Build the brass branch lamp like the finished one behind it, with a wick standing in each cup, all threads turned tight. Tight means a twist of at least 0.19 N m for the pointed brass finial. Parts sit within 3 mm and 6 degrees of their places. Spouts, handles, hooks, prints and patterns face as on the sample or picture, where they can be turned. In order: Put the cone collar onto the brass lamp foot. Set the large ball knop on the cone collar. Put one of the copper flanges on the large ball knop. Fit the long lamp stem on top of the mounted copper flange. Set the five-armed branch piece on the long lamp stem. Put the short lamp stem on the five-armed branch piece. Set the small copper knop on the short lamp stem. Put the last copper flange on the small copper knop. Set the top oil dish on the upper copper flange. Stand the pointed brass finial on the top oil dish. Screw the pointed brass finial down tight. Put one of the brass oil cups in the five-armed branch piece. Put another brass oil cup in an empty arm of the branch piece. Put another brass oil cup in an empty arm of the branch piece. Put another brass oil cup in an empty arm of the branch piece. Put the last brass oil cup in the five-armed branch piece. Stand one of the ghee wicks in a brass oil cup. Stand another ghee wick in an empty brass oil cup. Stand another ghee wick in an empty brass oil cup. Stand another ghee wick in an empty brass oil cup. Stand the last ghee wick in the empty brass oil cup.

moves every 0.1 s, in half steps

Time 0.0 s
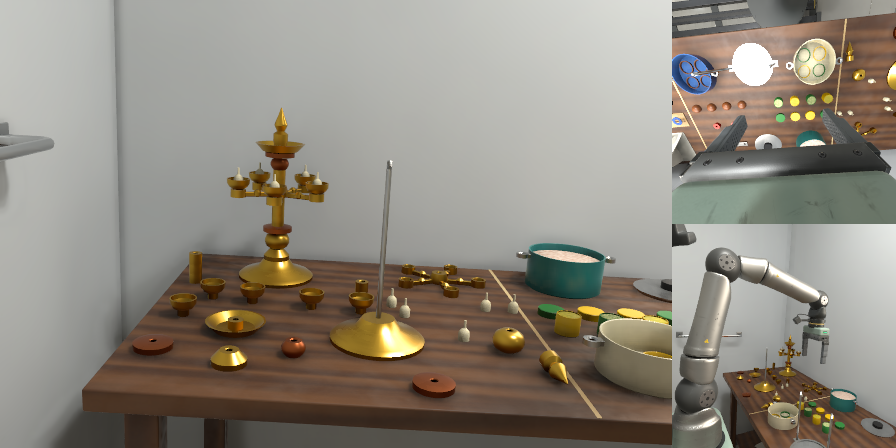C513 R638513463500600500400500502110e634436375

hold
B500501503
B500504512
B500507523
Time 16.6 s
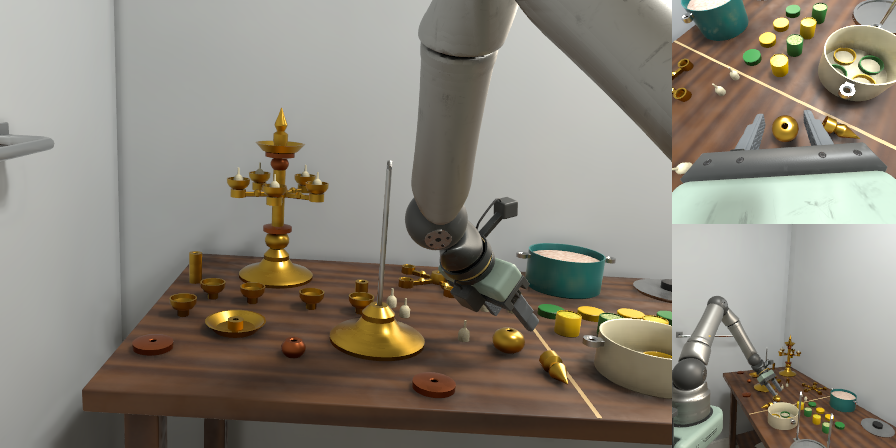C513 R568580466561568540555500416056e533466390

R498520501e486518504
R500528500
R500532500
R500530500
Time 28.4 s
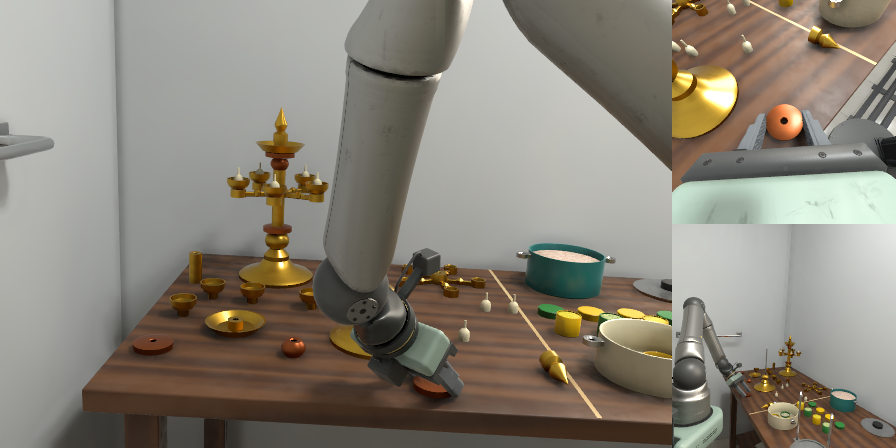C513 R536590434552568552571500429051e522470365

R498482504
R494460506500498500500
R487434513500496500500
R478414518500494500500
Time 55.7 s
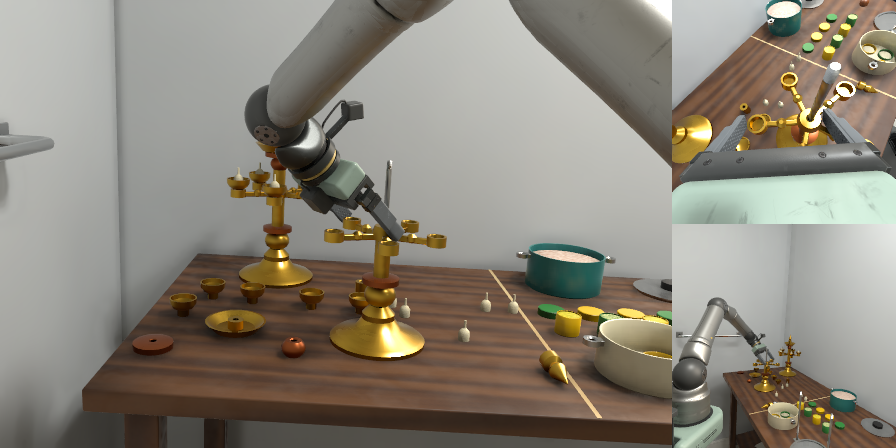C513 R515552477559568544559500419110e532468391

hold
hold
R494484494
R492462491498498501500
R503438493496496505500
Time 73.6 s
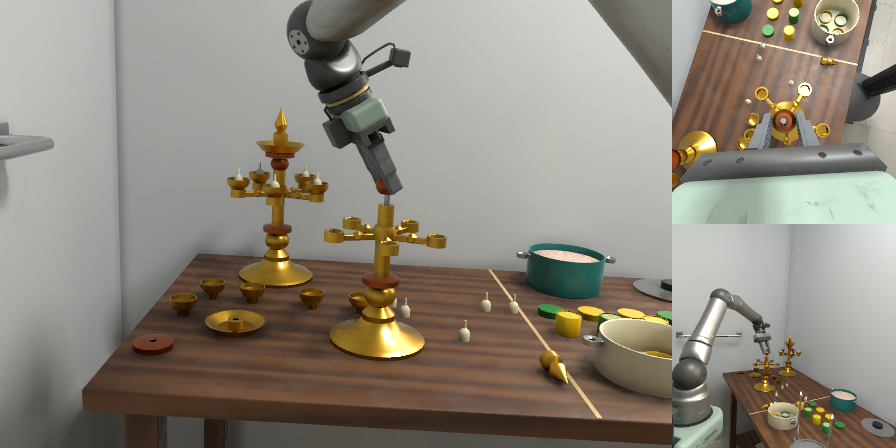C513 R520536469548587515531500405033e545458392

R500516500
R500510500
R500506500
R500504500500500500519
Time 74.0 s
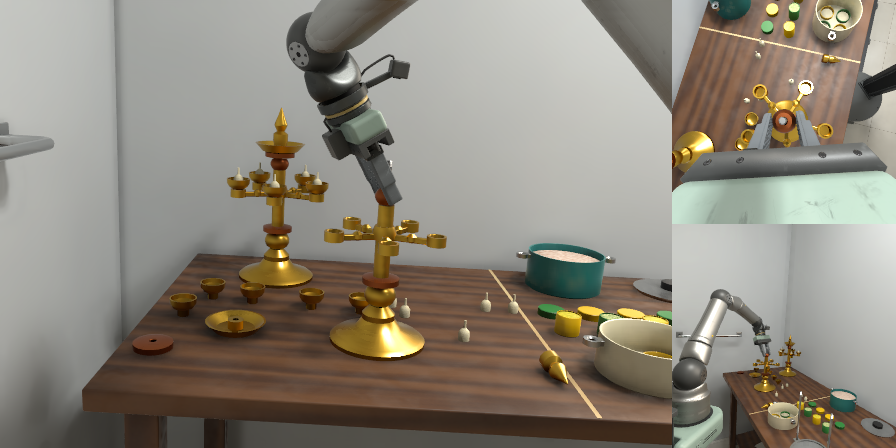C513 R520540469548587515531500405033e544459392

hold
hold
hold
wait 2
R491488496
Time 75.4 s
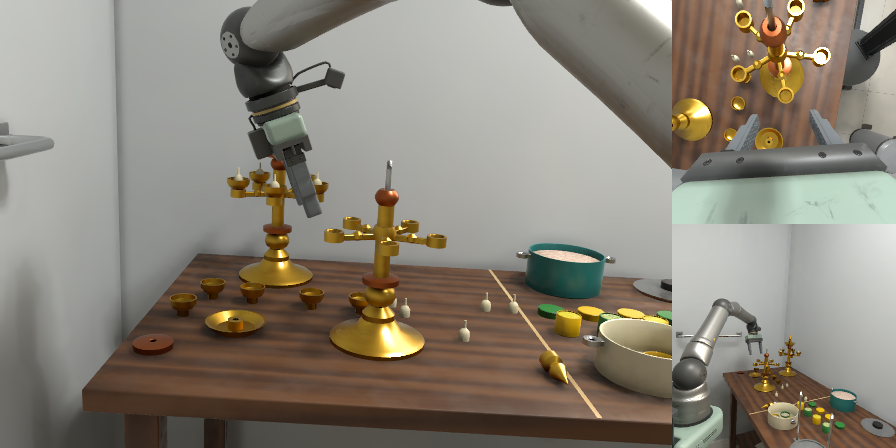C513 R490545462534594506519500402072e533471397

R414560484498512520500
R417562484497512518500
R417564484497512518500
R417562484499512517500
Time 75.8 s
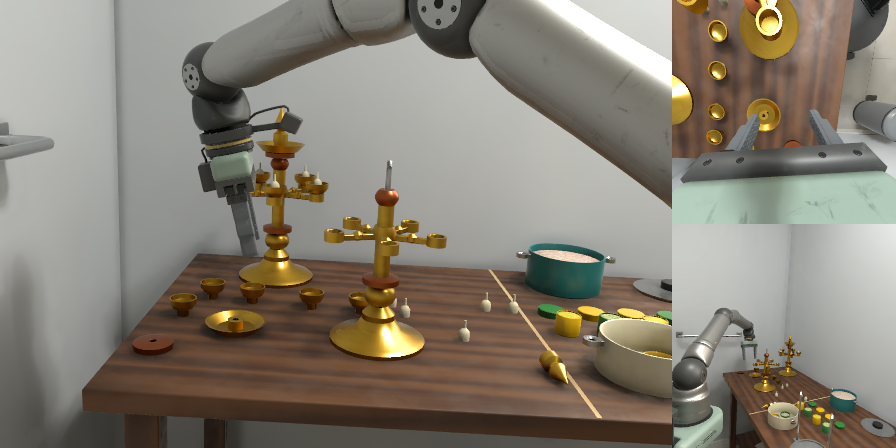C513 R473557459523597502510500401072e526482400

R418560483500512519500
R417562484500512519500
R419562485499512517500
R425560486499512517500
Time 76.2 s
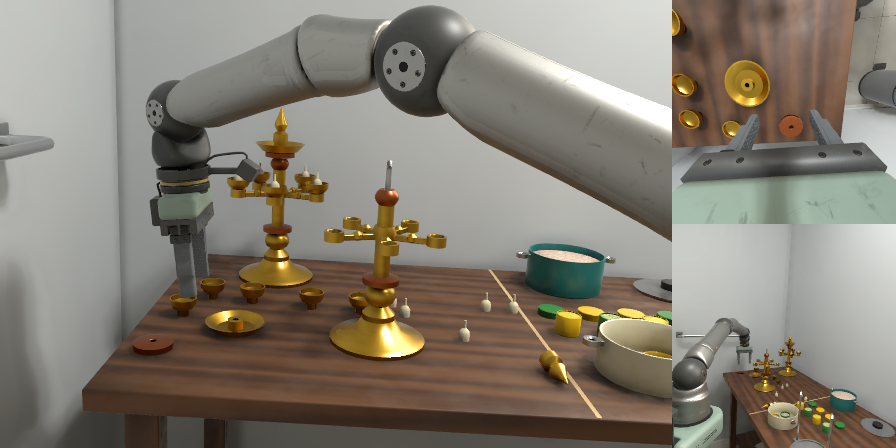C513 R453572455509600500499500400072e519496402

R433552488501510516500
R450538492502506511500
R471528495502504506500
R486514497
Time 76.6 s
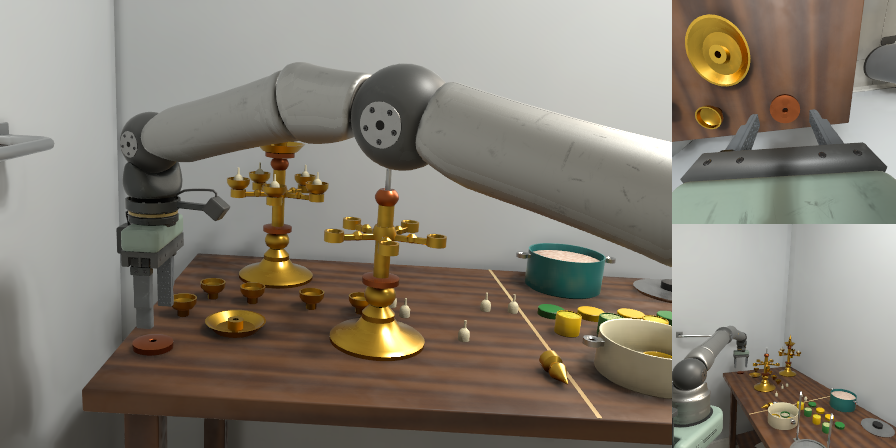C513 R442582452501600500494500400072e515508403

hold
hold
hold
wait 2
R501506502
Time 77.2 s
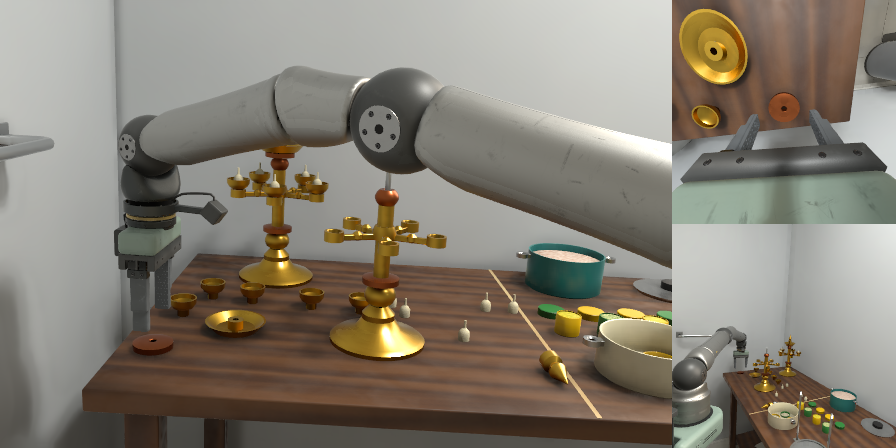C513 R441582452500600500494500400072e515508403

R501512502
R500522500
R500528500
R500530500
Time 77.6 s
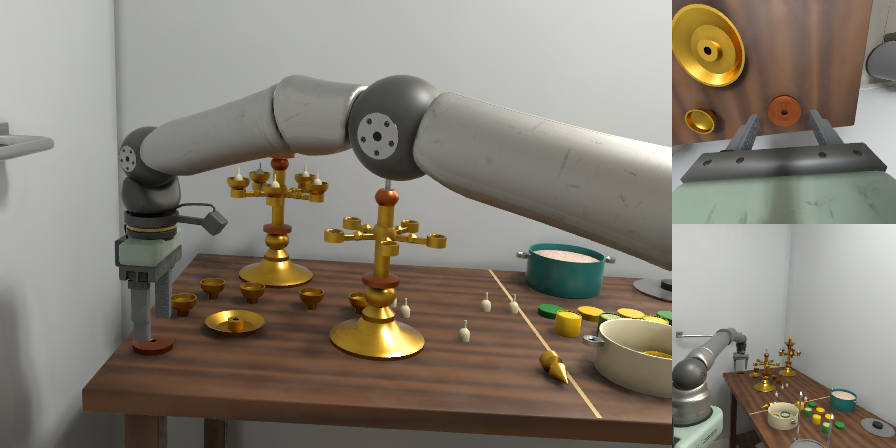C513 R441586452500600500494500400072e515510403

R500528500
R500524500
R500518500
R500510500
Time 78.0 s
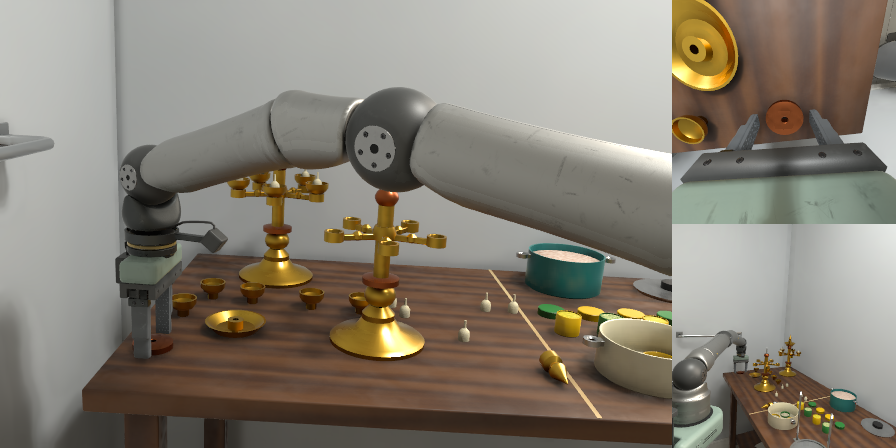C513 R441592452500600500494500400072e515513403

R500504500
R500502500
R500500500500500500460
R500500500500500500460
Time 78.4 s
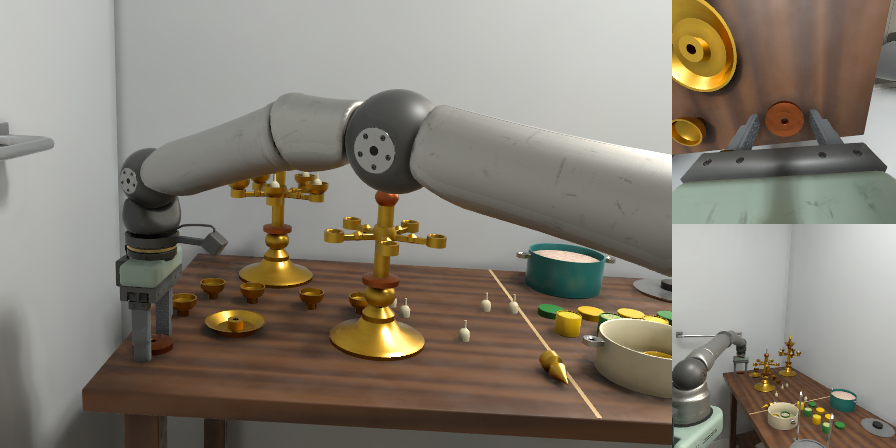C513 R441592452500600500494500400061e514513403

R500500500500500500460
R500500500500500500490
R500500500500500500490
R500500500500500500490
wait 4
R506482501
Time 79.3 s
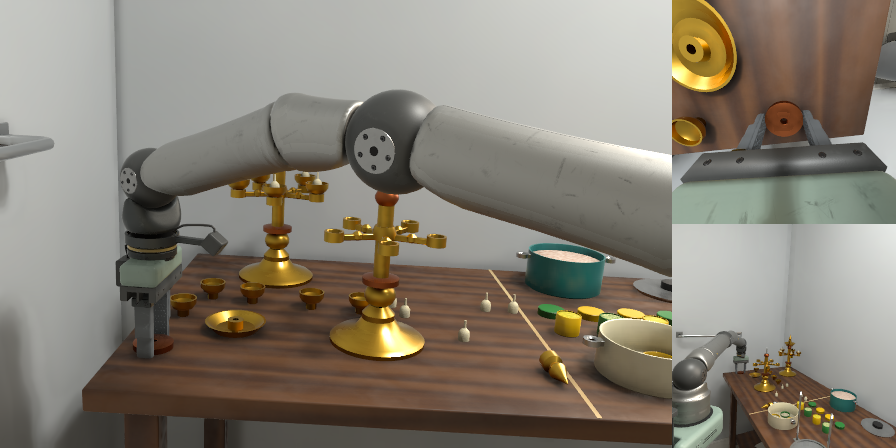C513 R441592452500600500494500400053e514513403

R514462503
R530438507
R548426512e524408489
R562418515
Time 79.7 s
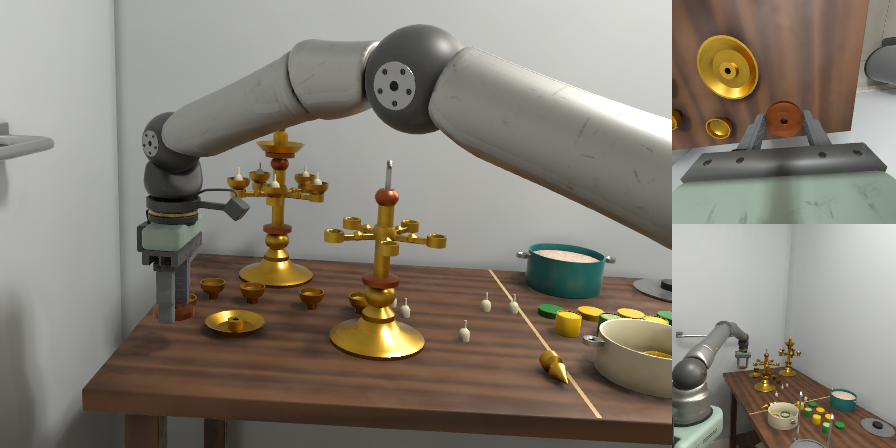C513 R449578454500600500494500400053e518498402

R567418517
R574422520499502498500
R576424518
R577426520
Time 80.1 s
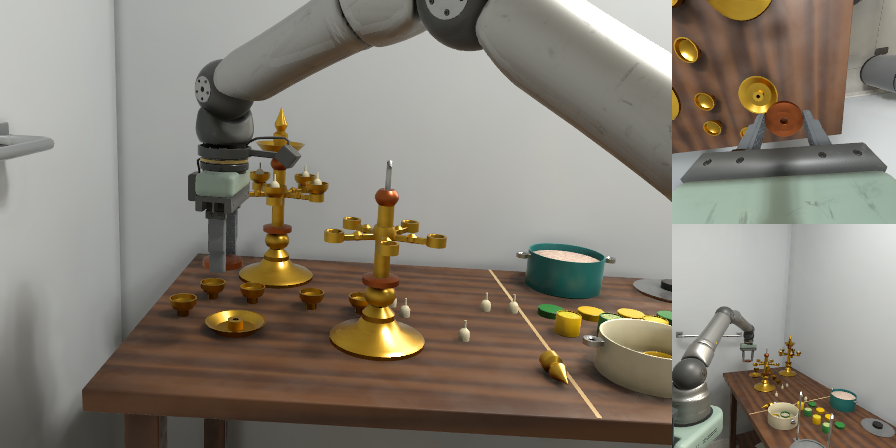C513 R464563458500600500493500400053e529479400

R577426520500500500500
R577426520
R577428520
R578428519500502500500
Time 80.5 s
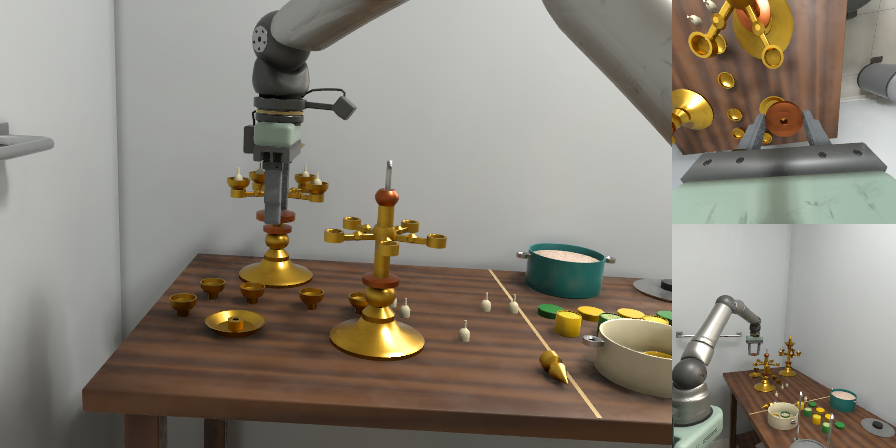C513 R483545463500600500493500400053e541465399

R578428519
R578428519
R579432521
R576436518
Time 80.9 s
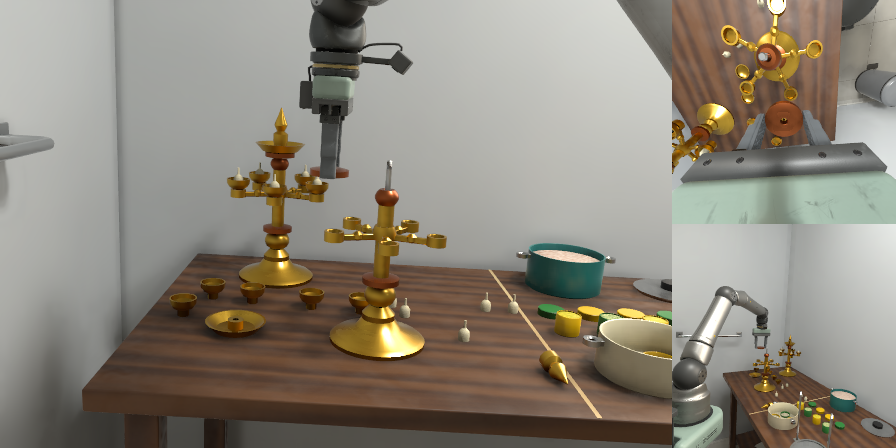C513 R501530467499600500492500400053e552455396

R569442516
R552458512
R535474506
R515488502
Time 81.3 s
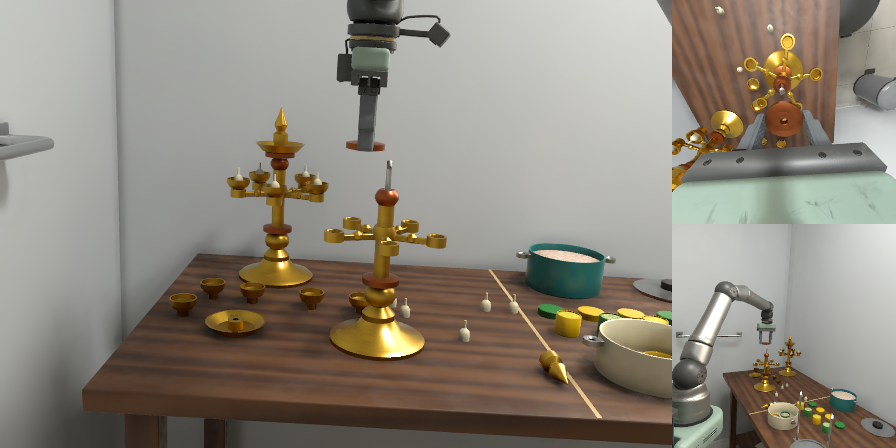C513 R511522469500600500492500400053e560451394

hold
hold
R500498500
hold
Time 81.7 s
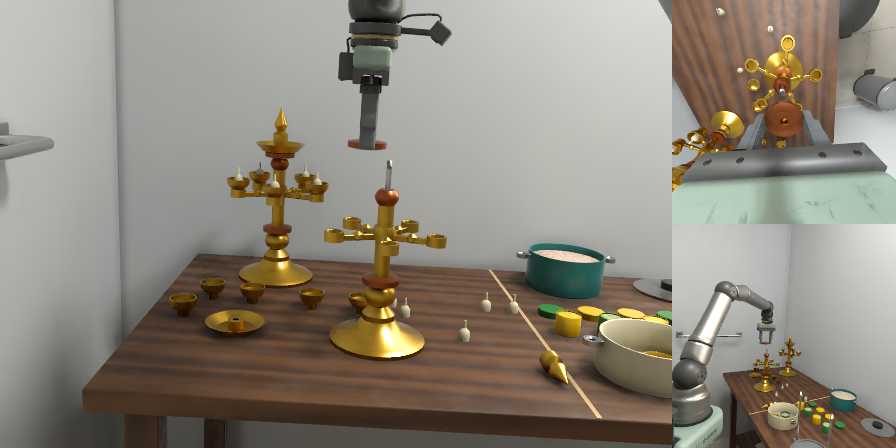C513 R511522469500600500492500400053e560450394

hold
hold
R507500500
R516500499
R524500497
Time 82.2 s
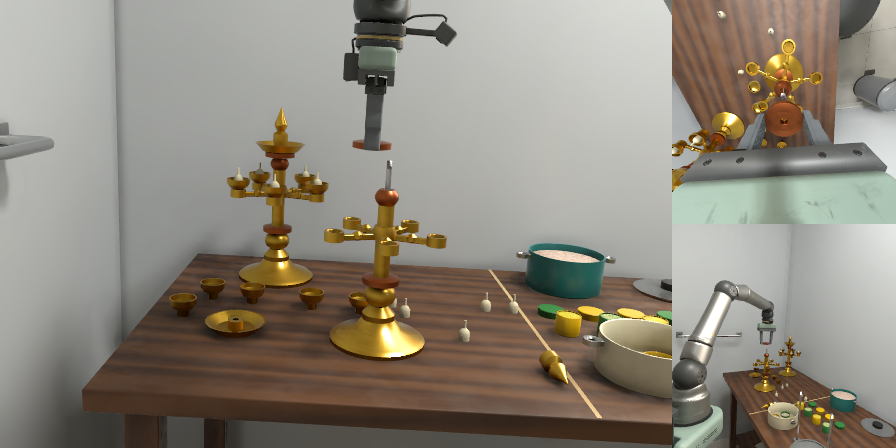C513 R513522469500600500492500400053e561450394

R528500496
R527502497
R522504498
R513506499
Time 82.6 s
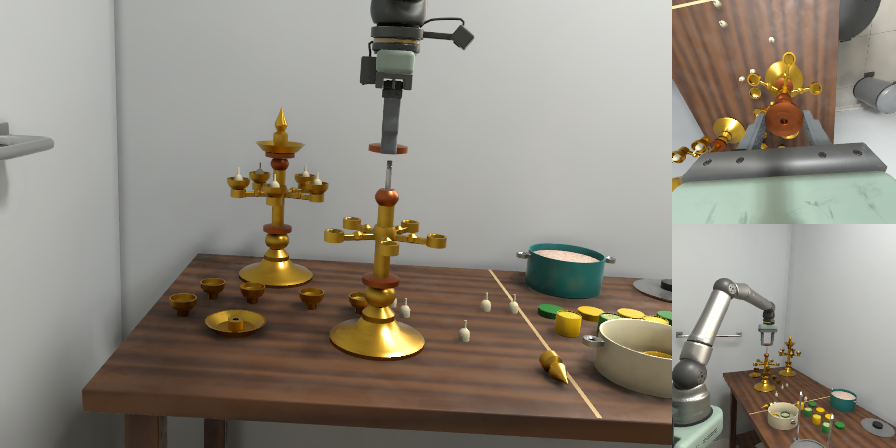C513 R518523469500600500492500400053e564448392

R507506500
R503506501
R500508500
R499508498
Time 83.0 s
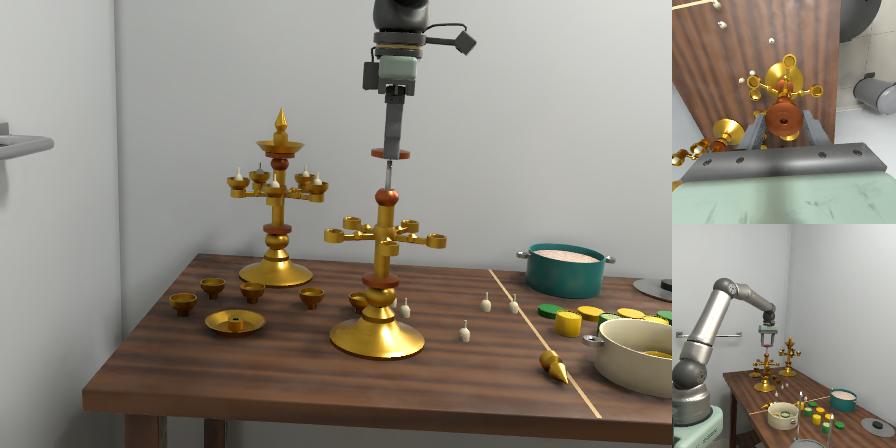C513 R519525469500600500492500400053e564448392

R499510498
R500510500
R500514500
R500522500
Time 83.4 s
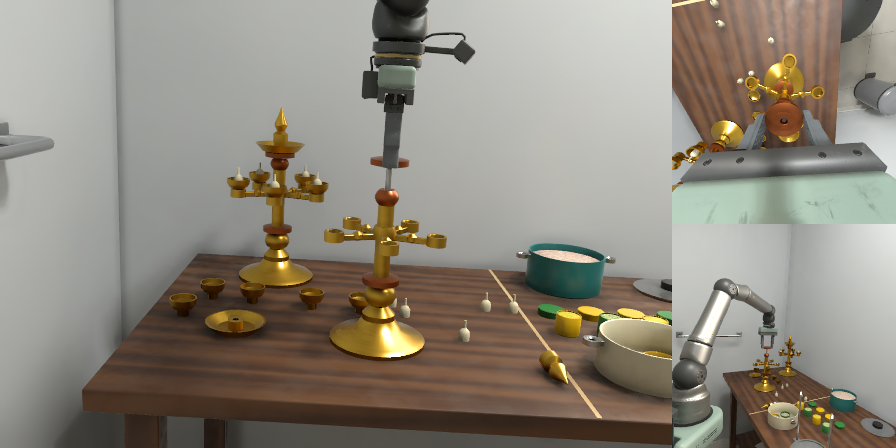C513 R519527469500600500492500400053e564448392

R500528500
R500528500
R500524500
R502518499
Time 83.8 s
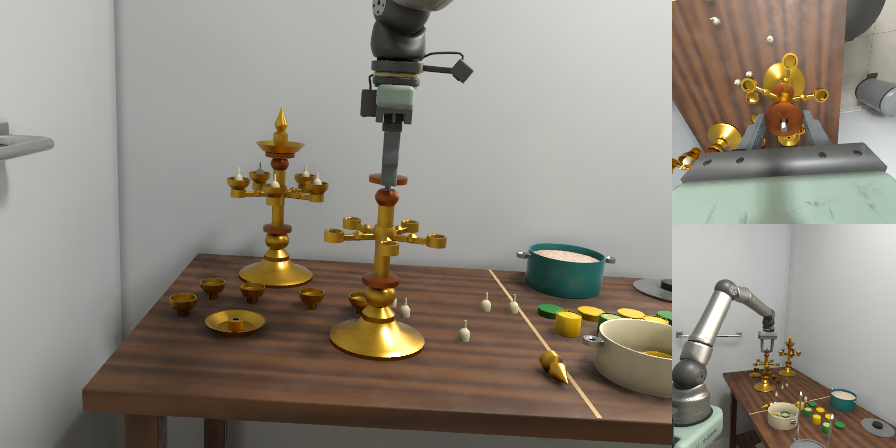C513 R519534469500600500492500400053e563449393

R500512500
R500506500
R500504500500500500520
R500502500
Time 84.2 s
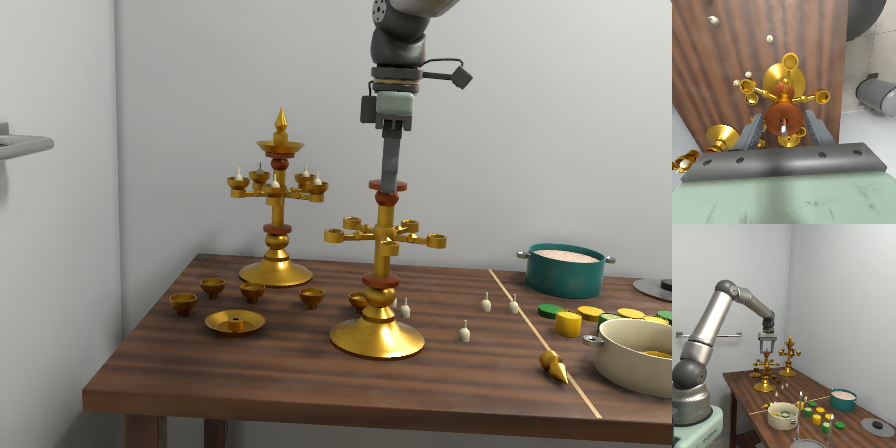C513 R519536469500600500492500400072e562449394

hold
hold
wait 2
R496484500500502500500
R484468501
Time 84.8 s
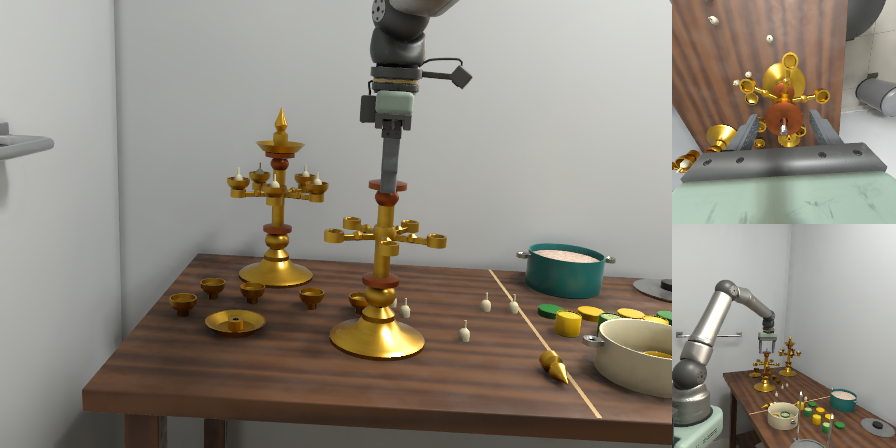C513 R519534469500600500491500400073e562449394

R461464501500506500500
R435472506499508498500e460522508
R414496507499510498500e447536517
R407524507500510500461e442546525
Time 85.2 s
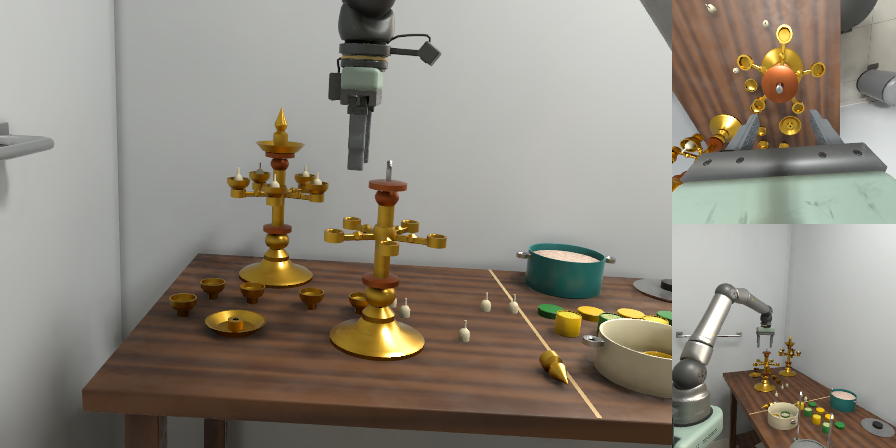C513 R506529470500600500486500401073e555454396

R413548508500510500500
R422566507501508502500
R429576504501506502500
R438582504500504500500
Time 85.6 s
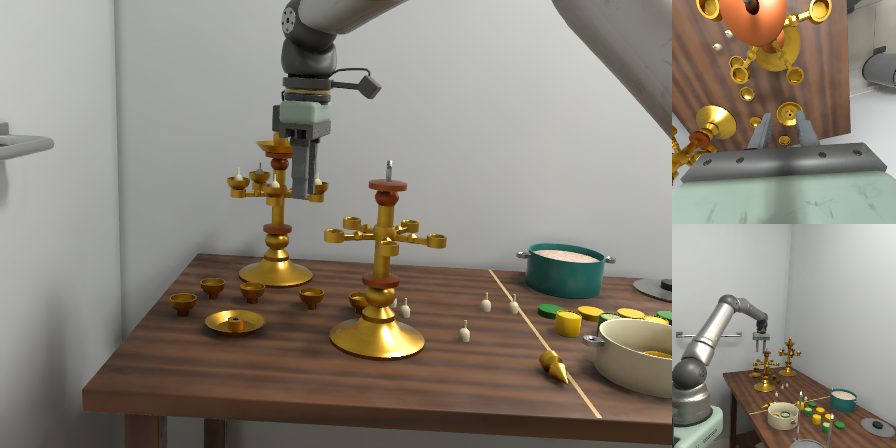C513 R488542471500600500479500402034e543465402

R441586504500504500500
R444588505
R448588504501502502500
R451590505501502502500
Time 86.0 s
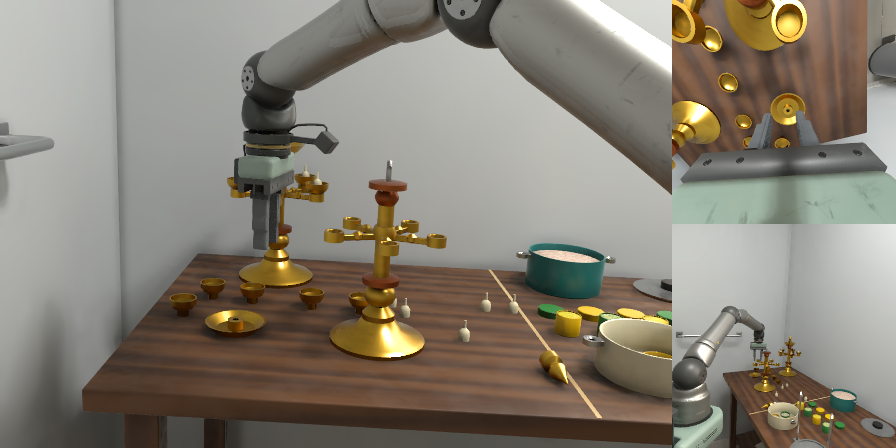C513 R475562472500600500477500403034e533479407

R456586504
R462578503500502500500
R475558502
R484538501
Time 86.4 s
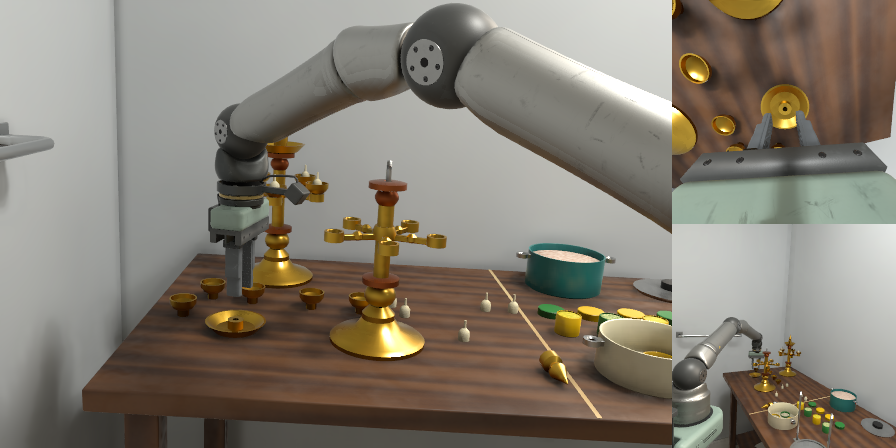C513 R467579473501600499476500403034e527493411

R493516500
hold
hold
hold
